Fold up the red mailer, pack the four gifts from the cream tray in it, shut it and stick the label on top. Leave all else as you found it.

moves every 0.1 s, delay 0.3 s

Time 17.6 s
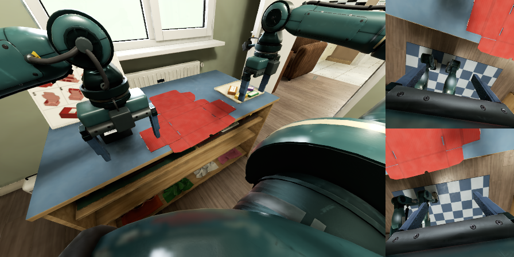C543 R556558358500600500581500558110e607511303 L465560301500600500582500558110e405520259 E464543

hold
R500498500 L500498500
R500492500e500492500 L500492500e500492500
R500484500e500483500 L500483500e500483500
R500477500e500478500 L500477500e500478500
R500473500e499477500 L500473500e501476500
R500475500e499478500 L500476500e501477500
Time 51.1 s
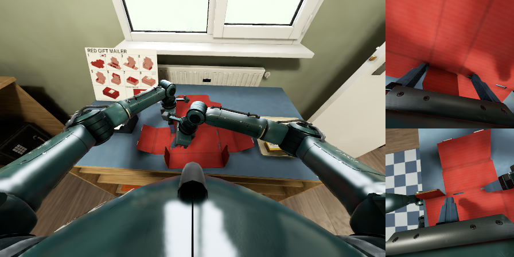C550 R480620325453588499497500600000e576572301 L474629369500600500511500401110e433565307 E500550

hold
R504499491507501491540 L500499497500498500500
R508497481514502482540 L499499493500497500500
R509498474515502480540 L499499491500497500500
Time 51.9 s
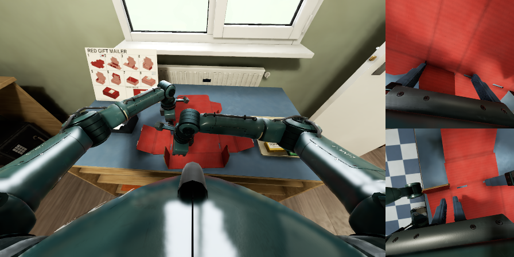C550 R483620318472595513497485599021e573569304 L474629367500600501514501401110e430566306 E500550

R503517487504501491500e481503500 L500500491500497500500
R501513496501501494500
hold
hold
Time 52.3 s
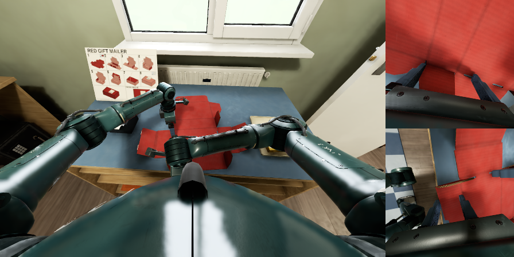C550 R487625305494595530492469595045e563570305 L474629362500600501519501402110e426568304 E500550

hold
R499505498 L501501500
R498510497
R499512498
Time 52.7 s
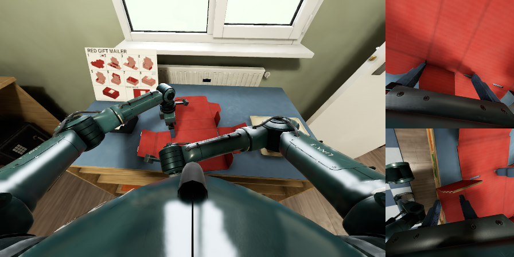C550 R487627304497595531491469595045e562570305 L474629361500600500520500402110e426568304 E500550

R500511500 L500501499
R500507504 L501501496
R499502507 L501500493
R499500505 L500500494
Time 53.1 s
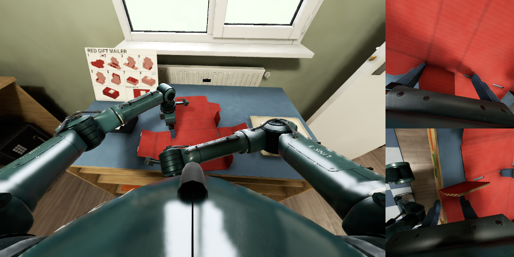C550 R487631303497595531491469595045e561572304 L474629361500600500520500402110e426568304 E500550

R499498506 L501500495
R498492511497501500500
R496485516494502500500 L502501499
R493480524493504500500 L501501504498503500500
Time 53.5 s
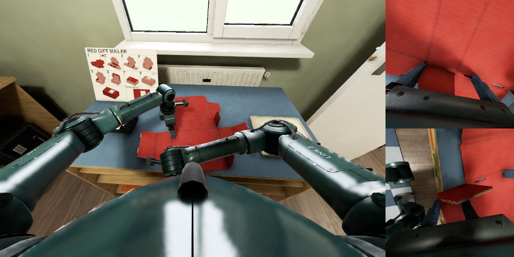C550 R487632304497596529490471595047e561572304 L474629360500600501520501402110e424568303 E500550

R490480531494505501493 L502502508498505499500
R489481535493505505500 L502502509497505499500
R490484536491505510500 L502503507497505500500
R492490533490504518476 L502503504497504500500
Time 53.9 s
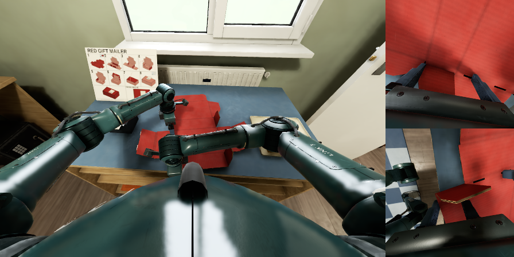C550 R485627307499598519492481598050e560570305 L474629363499600502519502402110e425568304 E500550

R494496526491502525472 L502502503497503499500
R495500522498500527500 L501501502
R496500519504500524473 L501500502
R498500510503501515500
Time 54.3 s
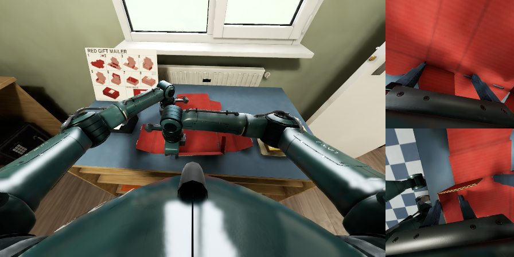C550 R480620320480598500499500600031e567570305 L473629368500600502513502401110e431566306 E500550

R499500502499501506500
R500500500
hold
R500502501
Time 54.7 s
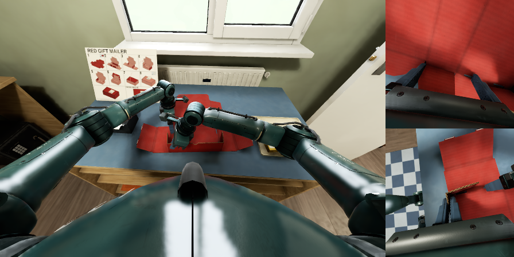C550 R479620325454589500499499600003e575575300 L473629369500600501512501401110e432566306 E500550

R500504501
hold
hold
L498489501500503501500
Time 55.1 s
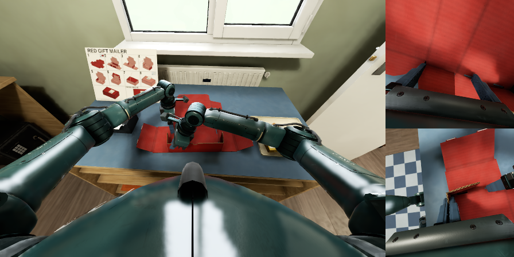C550 R478620324453588500499500600003e575575300 L474629369501600500512500401110e432566307 E500550

L496479501500506501500
L496479498500508500500e489489502
L497487494499507500500
L498489490498504500500
L500488486497501500470
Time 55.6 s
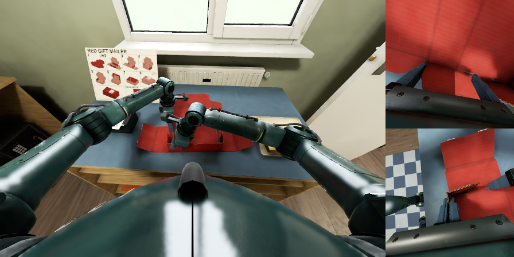C550 R478620325453588500499500600003e575575300 L473623369500600501506501400110e429563307 E500550

L500486483495500500500
L500484481494500500500
R501504505 L500488476
L501495472
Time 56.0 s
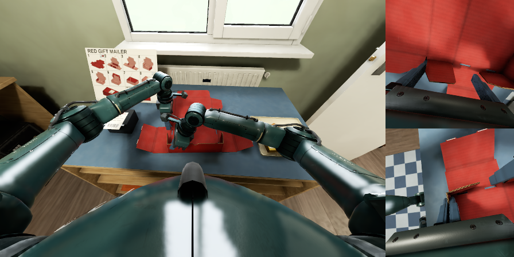C550 R478620324453588499499501600003e575575300 L472619366500600500501500400109e426562307 E500550

L501502470498500500500
L500507471499500500500
L500513474499500500500
L500516478500500500493
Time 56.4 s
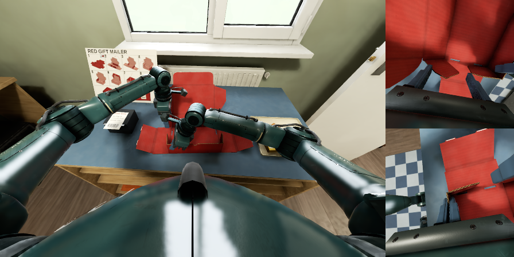C550 R478620324453588498498501600003e575575300 L472611357500600498501498400082e418562305 E500550

L500514486
hold
L499508499
hold
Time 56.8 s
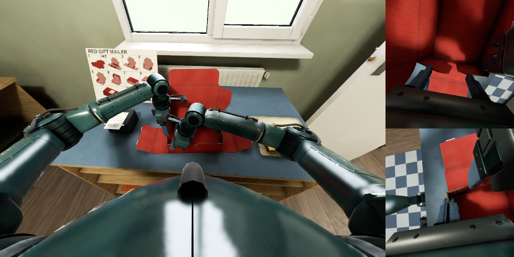C550 R478620324453588498498501600003e575575300 L472613348500600503501503400076e413564302 E500550

hold
hold
R501503503501501500517 L499508498498500500483
R501502502 L499509496
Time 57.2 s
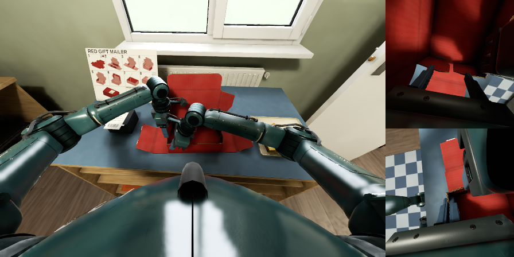C550 R478620324453588499499501600003e575575300 L472613347500600502500502400073e412565301 E500550

R499499500 L499509495
R501495499 L500509495
R512488500500500498500 L500508495
R524480501500500497500
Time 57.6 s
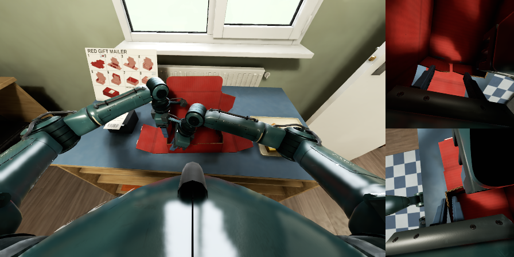C550 R479621324453588500499500600020e575575300 L472614346500600502500502400060e412565300 E500550

R530476502500500496500
R533477502498502496500
R544483502490514496500e532486494
R556488501482528496500e540488487 L499508497498500500509
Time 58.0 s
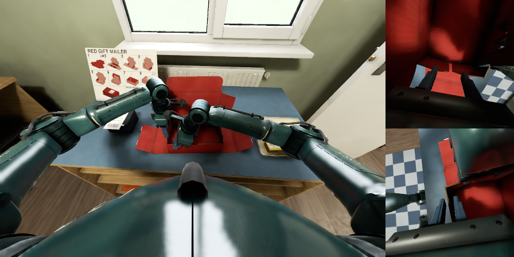C550 R485614324455589500500500600020e582571300 L472614345500600502500502400056e411565300 E500550

R562490500478534495500
R563491500477535495480
R563493503480535496500 L500510497499500501500
R562496507484534496500
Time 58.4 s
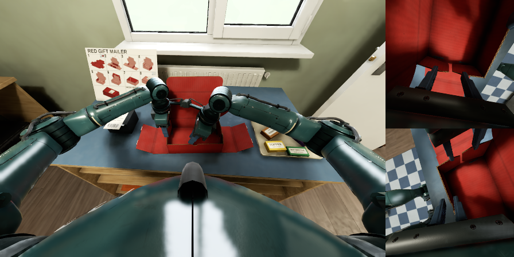C550 R506607325460592496528517595020e598566295 L472613345501600501500501400060e411565300 E500550

R562502514492533496500
R561508521500532495500
R560510524504531494500
R560510525505531494500e523486473
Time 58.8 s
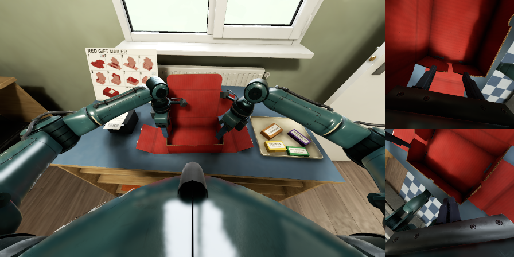C550 R534604327462592492571535561000e614562283 L472613345500600501500501400063e412565300 E500550

R557514524504528494500
R552518524503524495500
R541526523502517496500
R530530522501511496500
